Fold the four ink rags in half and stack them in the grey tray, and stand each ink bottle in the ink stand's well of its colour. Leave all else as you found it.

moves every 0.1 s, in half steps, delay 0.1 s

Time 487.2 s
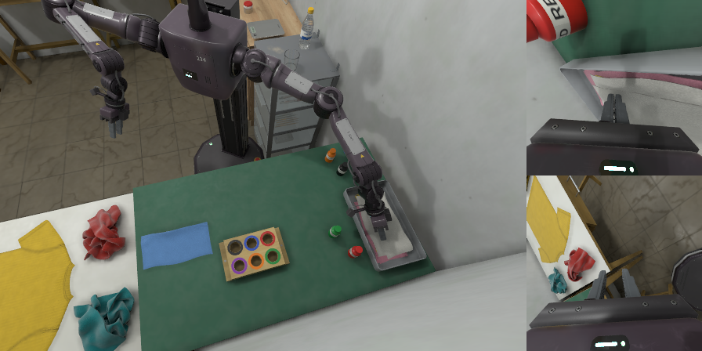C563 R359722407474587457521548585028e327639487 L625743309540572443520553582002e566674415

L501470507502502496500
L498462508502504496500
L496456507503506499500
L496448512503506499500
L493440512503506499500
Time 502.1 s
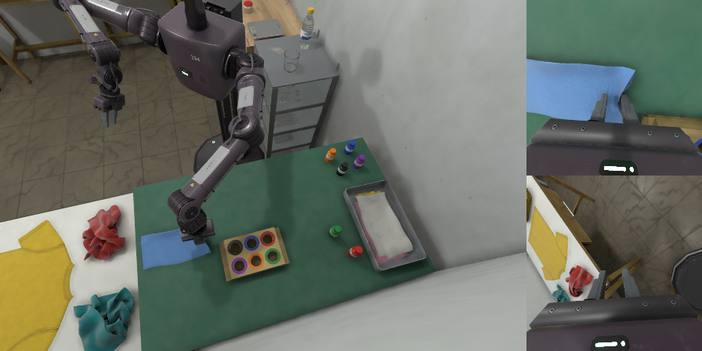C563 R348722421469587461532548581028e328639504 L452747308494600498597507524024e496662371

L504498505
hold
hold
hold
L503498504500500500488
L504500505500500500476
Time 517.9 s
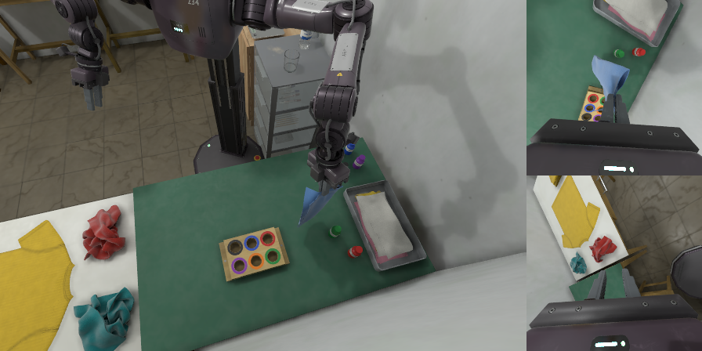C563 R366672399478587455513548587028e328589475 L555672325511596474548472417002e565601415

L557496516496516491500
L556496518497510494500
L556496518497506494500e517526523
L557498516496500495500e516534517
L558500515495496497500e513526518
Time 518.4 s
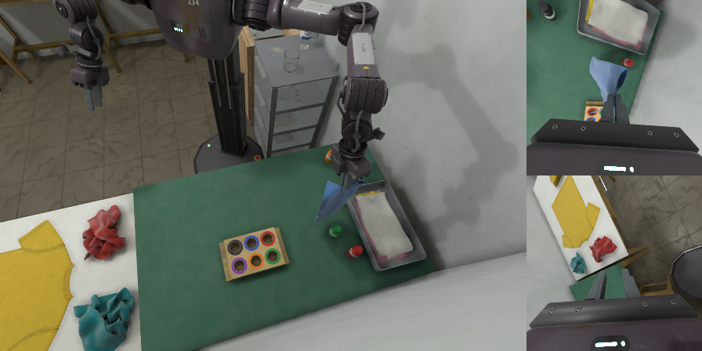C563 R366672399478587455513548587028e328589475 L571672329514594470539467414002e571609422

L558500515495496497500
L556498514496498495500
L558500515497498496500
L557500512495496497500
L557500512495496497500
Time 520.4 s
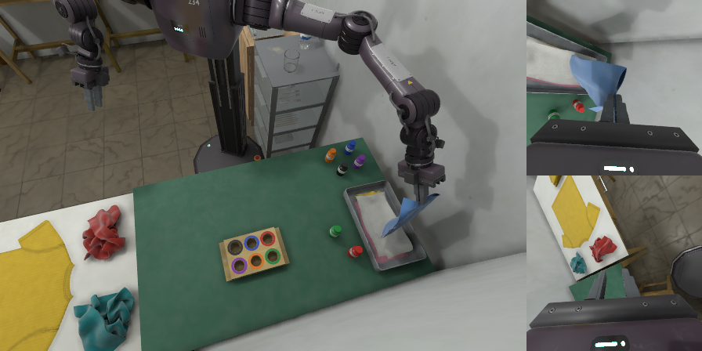C563 R366672399478587455513548587028e327589475 L627677319533576443537434434002e574616427

hold
hold
hold
L495496502
L493494501
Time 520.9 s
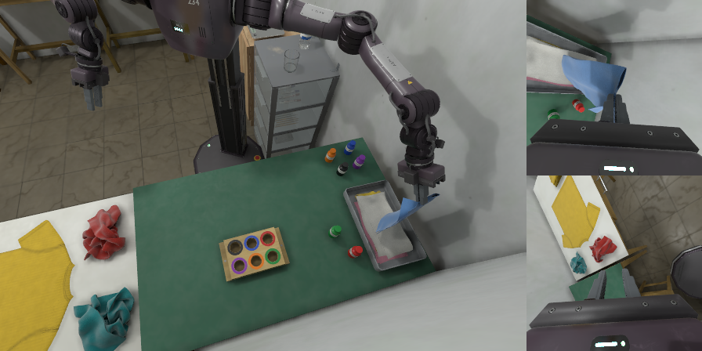C563 R366672399478587455513548587028e327589475 L626677319533576443537435434002e573616427

hold
hold
hold
hold
hold
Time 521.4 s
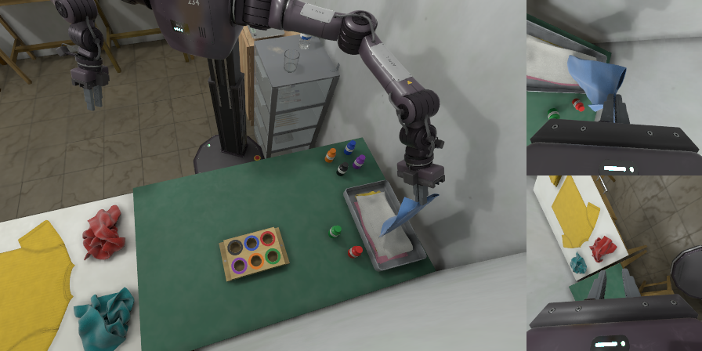C563 R366672399478587455513548587028e327589475 L626677319533576443537435434002e573616427

hold
hold
hold
hold
hold
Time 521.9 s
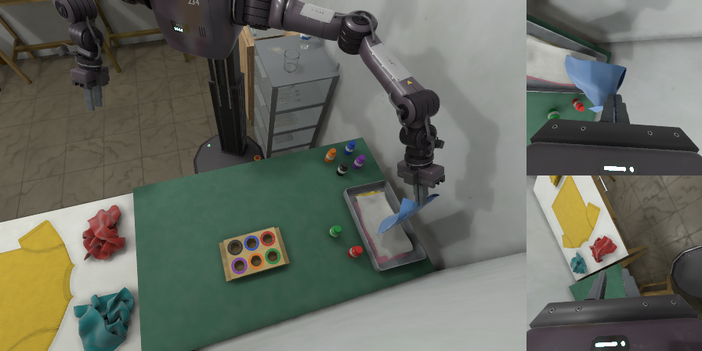C563 R366672399478587455513548587028e327589475 L626677319533576443537435434002e573616427

hold
hold
hold
hold
hold
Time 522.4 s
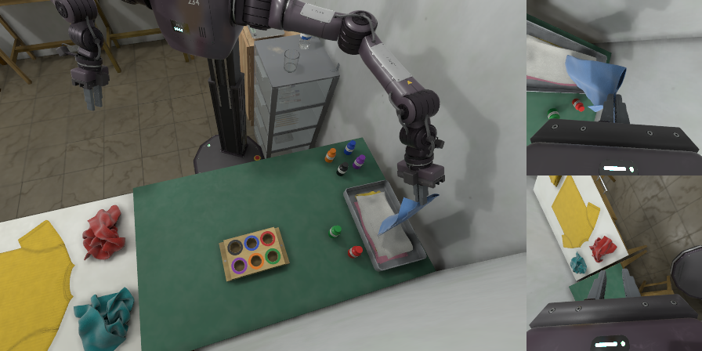C563 R366672399478587455513548587028e327589475 L626677319533576443537435434002e573616427

hold
hold
hold
hold
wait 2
R498500504
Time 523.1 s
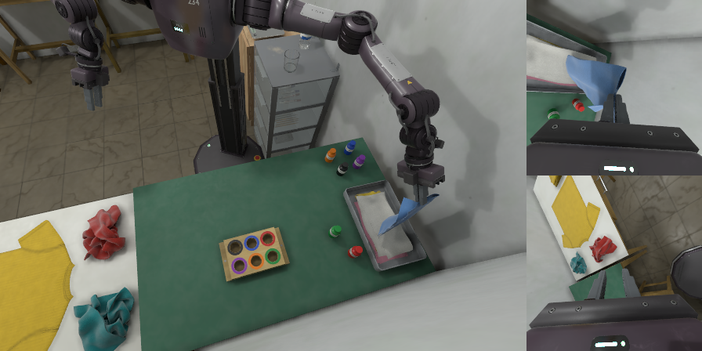C563 R366672399478587455513548587028e327589475 L626677319533576443537435434002e573616427

R498504504e502504496 Le497508496
R498512504e502512496 Le497514496
R498518504e502518496 L498496504499500502500e497516496
R498522504e503522495 Le498518495
R498526504e501526494 L496494503e498524495
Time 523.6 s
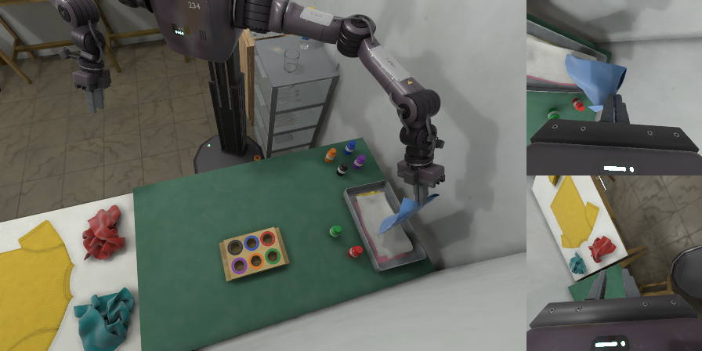C563 R366676399478587455513548587028e327593476 L626677319532576443538435434002e573620427

R498532504e501530494 Le498526495
R496536503e503534495 Le497526494
R499538502e503536495 Le497528492
R499538502e503538495 Le496530491
R498540504e502540496 Le496530491
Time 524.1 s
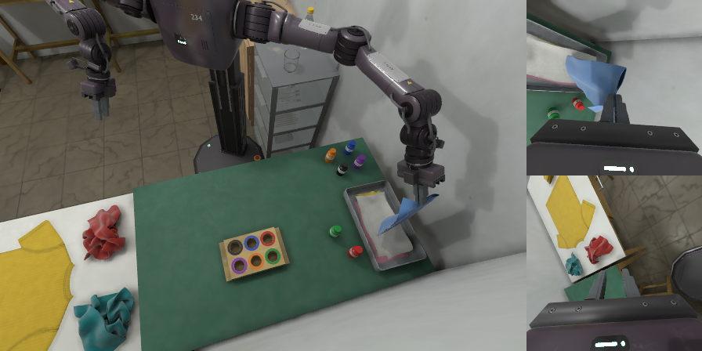C563 R366686399478587455513548587028e327603475 L626677319532576443538435434002e573628427

R498538504e502540496 Le494528490
R498536504e502538496 Le495528488
R498534504e502536496 Le493526487
R498532504e502532496 Le493520487
R498528504e502528496 L498498504e494516490
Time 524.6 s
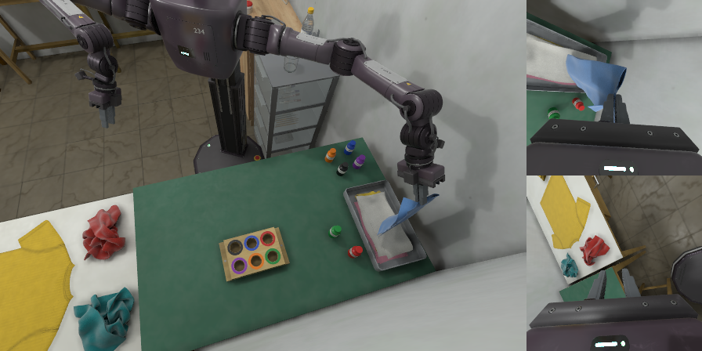C563 R366696399478587455513548587028e327614475 L626676319532576443538435434002e572636425

R498522504e502520496 L498498504e496512491
R498516504e503514495 Le495510493
R499510502e501510494 L498498504
hold
hold
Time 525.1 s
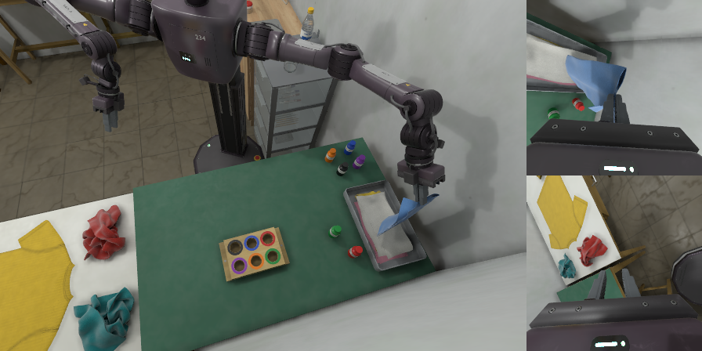C563 R366700399478587455513548587028e327618475 L626677319532576443538435434002e571639423

R498500504
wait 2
L498498499496502498500
L501500494493506496500
L504500488491508495500
L505500482489510494500
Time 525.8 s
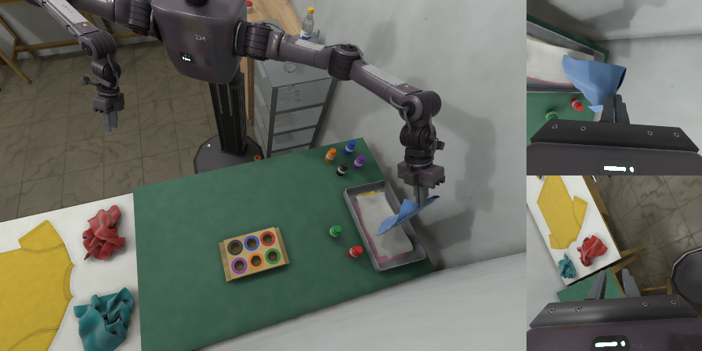C563 R366700399478587455513548587028e327618475 L626677317531573439534432436002e572640425

L504500480488510493500
L504500480488510493500
L503500481487512495500
L504500484487512495500
L507500483488510493500
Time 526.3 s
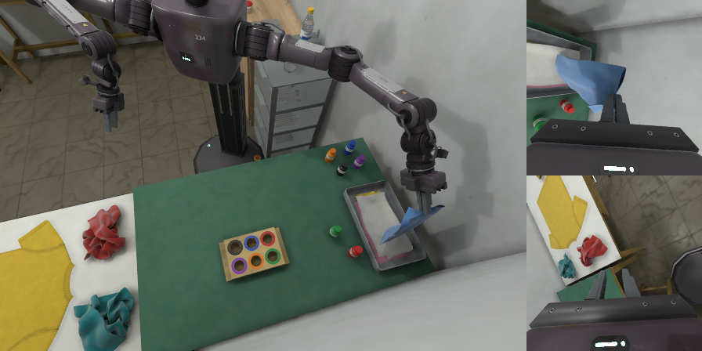C563 R366700399478587455513548587028e327618475 L628678310528564428524423441002e573642426

L505500482488510493500
L503500481487510495500
L502502483487510495500
L503500481485510494500
L504500484486510497500
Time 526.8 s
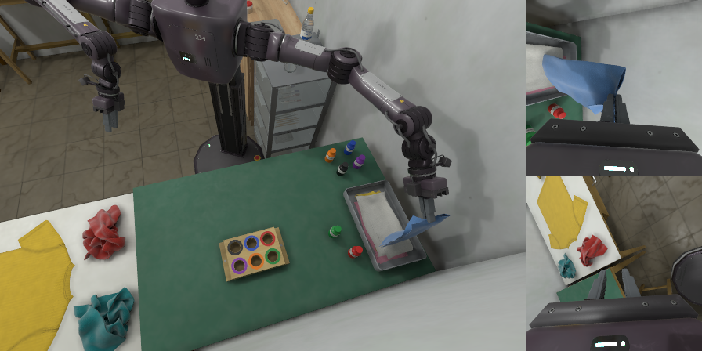C563 R366700399478587455513548587028e327618475 L630679304524553419515415449002e572643425

L504502484486512497500
L504502484486510497500
L504502484486510497500
L501500485487510495500
L501500489488508496500
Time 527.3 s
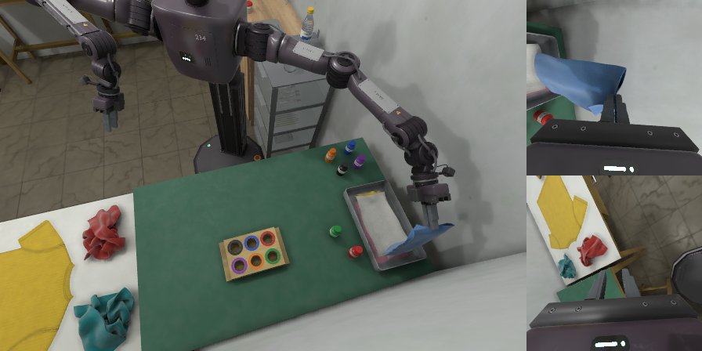C563 R366700399478587455513548587028e327618475 L631681299516542411507409459002e570645421

L498500495492506498500
L498498499
hold
hold
hold
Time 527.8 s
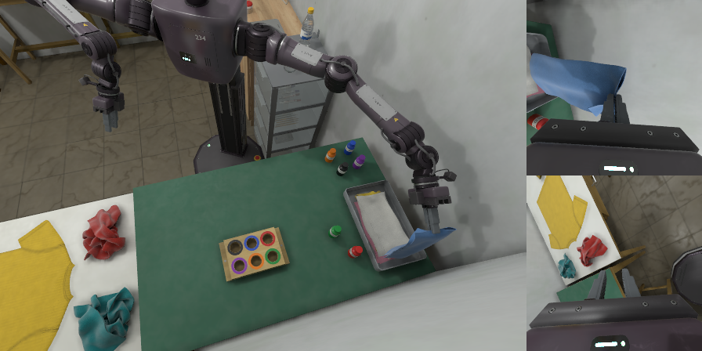C563 R366700399478587455513548587028e327618475 L632681297514539409506408461002e569646419

hold
hold
hold
hold
hold
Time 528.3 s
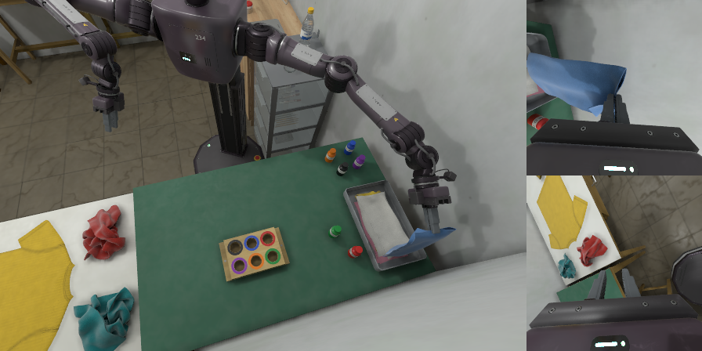C563 R366700399478587455513548587028e327618475 L632681297514539409506408461002e569646419

hold
hold
hold
hold
hold
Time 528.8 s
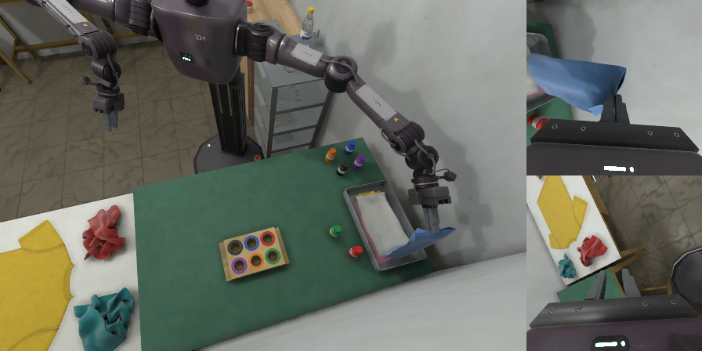C563 R366700399478587455513548587028e327618475 L632681297514539409506408461002e569646419

hold
L497498505498500499500
L500502504
L503508504
L503512504498498499500
L504512505
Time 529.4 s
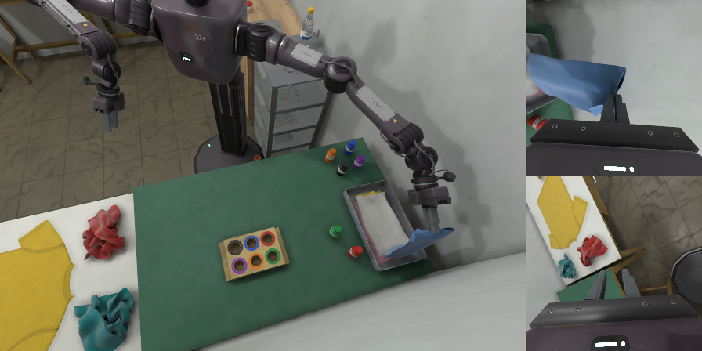C563 R366700399478587455513548587028e327618475 L632683297514538409506408462002e569647418

L503512508498498499500
L500510513
L498508521502498501500
L496506525504498500500
L492504528506498501500
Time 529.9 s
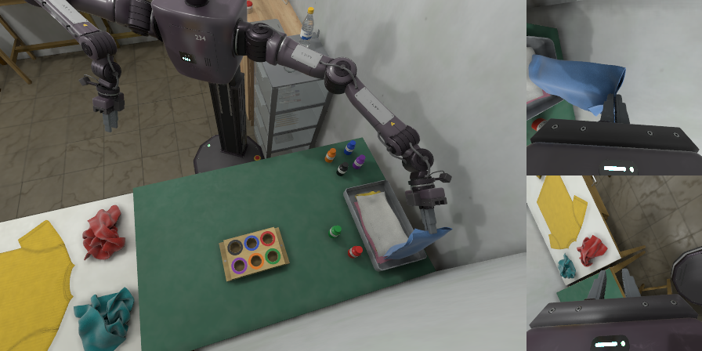C563 R366700399478587455513548587028e327618475 L633687300516539409507408462002e571648422

L492504528506500501500
L491504525504500500500
L493508526506498501500
L492510528508498502500
L491512529508498502500
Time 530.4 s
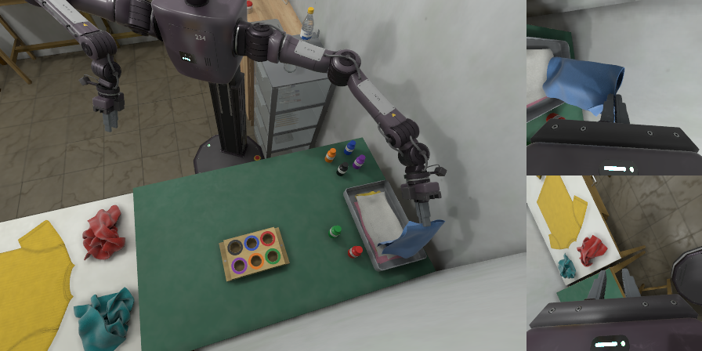C563 R366700399478587455513548587028e327618475 L632689306517545412508410456002e575647430

L492514528508498502500
L492514528510498503500
L492514528510498503500
L492514528511498501500
L492514528511496501500
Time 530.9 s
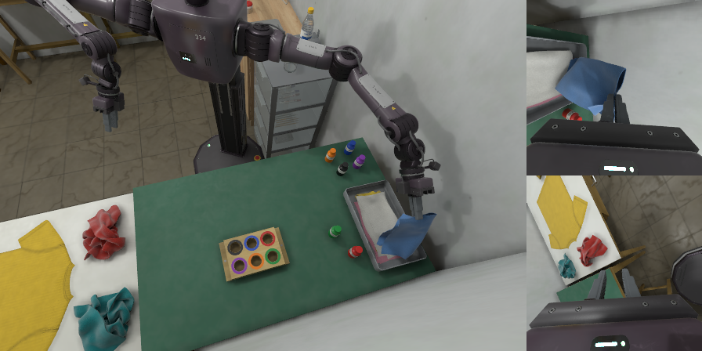C563 R366700399478587455513548587028e327618475 L630694313518552417511415449002e576648435

L492516528510498503500
L491516529508498502500
L493518530508498502500e502510513
L492516528510500503500e501508507
L494510524508500502500e500506504
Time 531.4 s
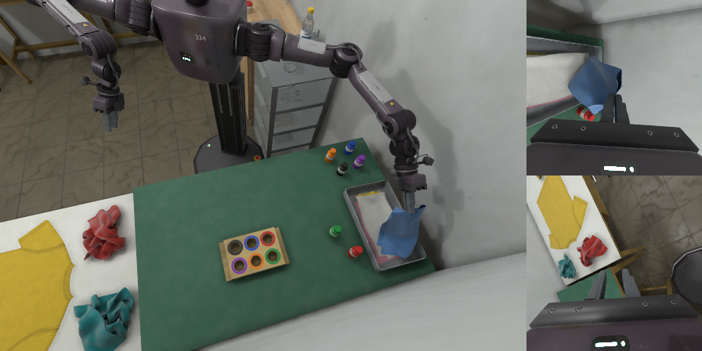C563 R366700399478587455513548587028e327618475 L629699320519560422514420442002e578650440

L495506518506500501500
L497502510
hold
hold
hold
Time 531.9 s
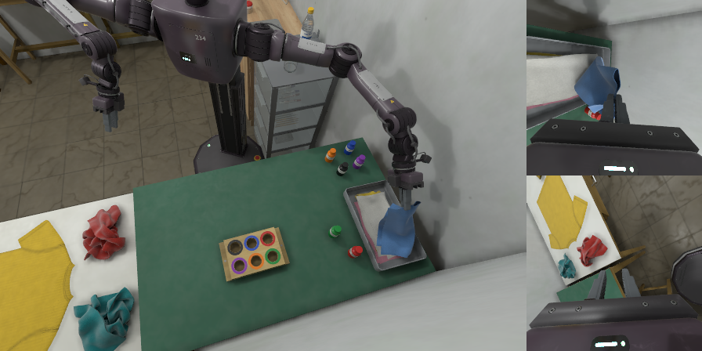C563 R366700399478587455513548587028e327618475 L628701323518563424514422439002e578651441

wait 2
L496496507
L496496512502498501500
L496496516
L493496517503500499500
L494498520504502500500
L494500520
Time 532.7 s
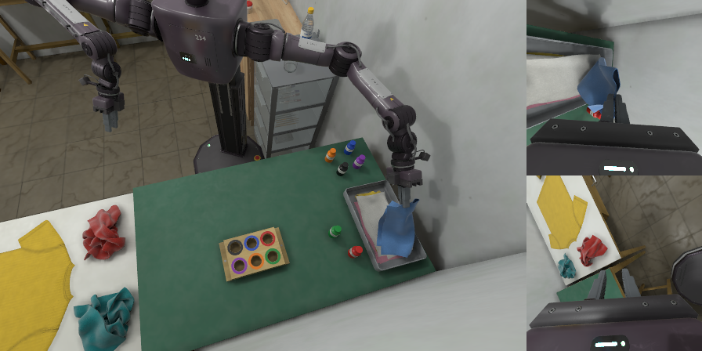C563 R366700399478587455513548587028e327618475 L627701326519564426515423437002e578651444

L492502519504500502500
L492506519506500501500
L495508518506500501500
L496508516505500503500
L495506513504500502500
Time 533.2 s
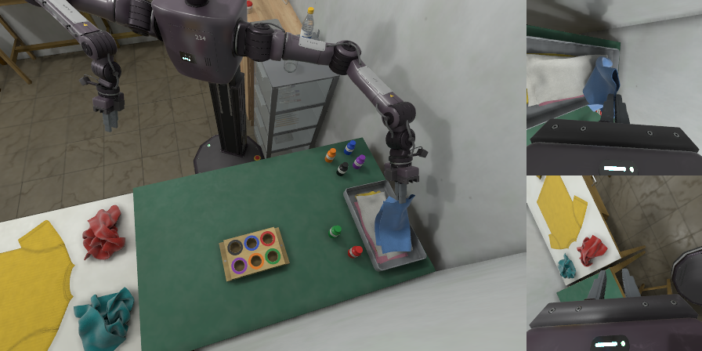C563 R366700399478587455513548587028e327618475 L626703330517568429515427434002e579652446

L497504510
hold
L498498504
hold
hold
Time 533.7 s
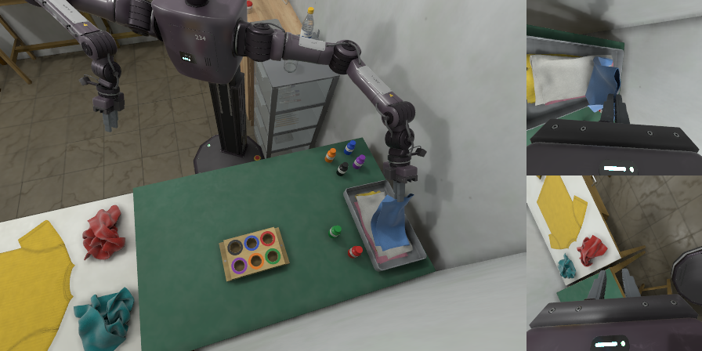C563 R366700399478587455513548587028e327618475 L626704331517569430516428433002e579652447

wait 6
L496504507503500499500
L495510509504500500500
L496518512506500501500
L497524514506500501500
L496526516505500503500
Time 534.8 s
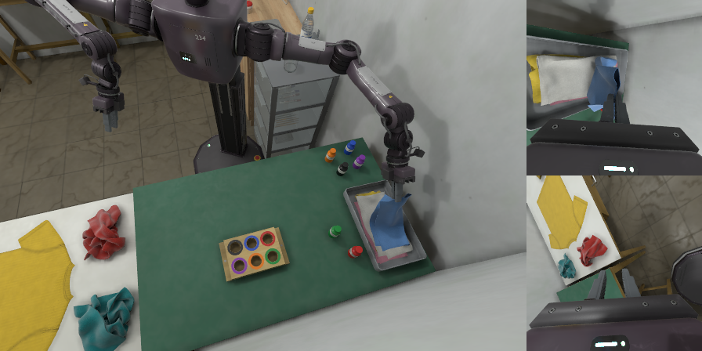C563 R366700399478587455513548587028e327618475 L626709333517572432516430430002e579652447

L495526518505500503500
L494524520506500501500
L494524520508500502500
L494524520508500502500
L493522521508500502500
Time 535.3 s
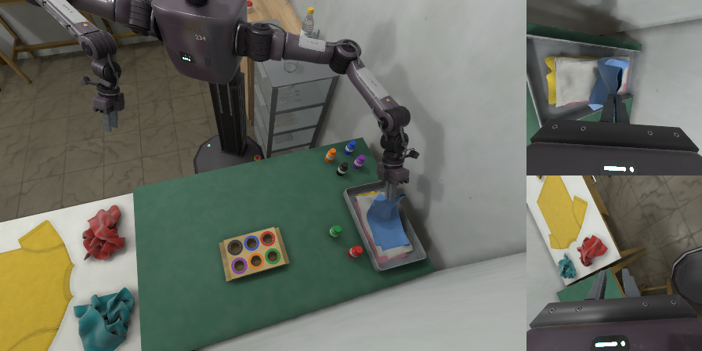C563 R366700399478587455513548587028e327618475 L625716338515576437518435426002e579651447

L493522521508500502500
L493522521508500502500
L493524521508500502500
L492524523508500502500
L493522521508500502500
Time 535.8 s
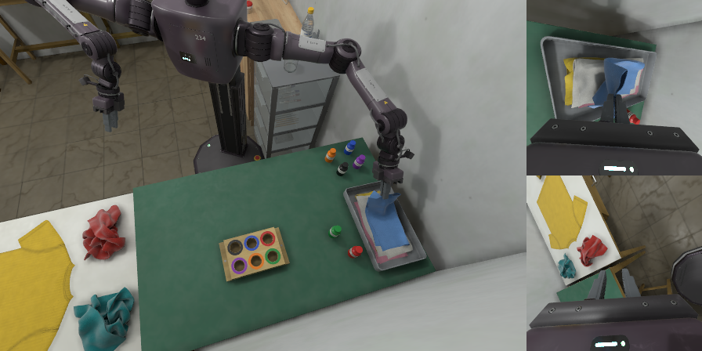C563 R366700399478587455513548587028e327618475 L623724343514581443519442421002e579651448

L495522522510500503500
L495522522510500503500
L493522521509500500500e497504496
L493516517506500501500e501506494
L495510513504500502500
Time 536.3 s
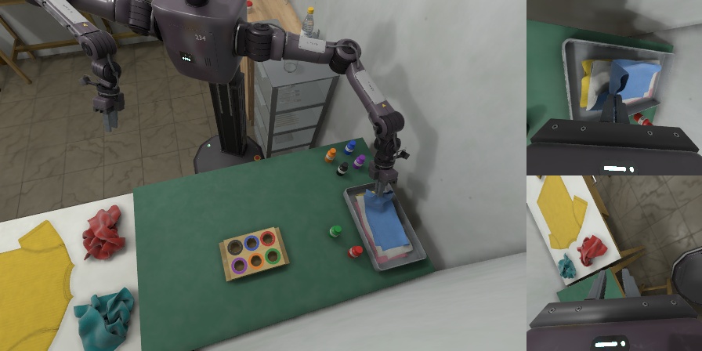C563 R366700399478587455513548587028e327618475 L622730348512586450520448417002e579652447

L497504510
L497500505502500501500
hold
hold
L499496502
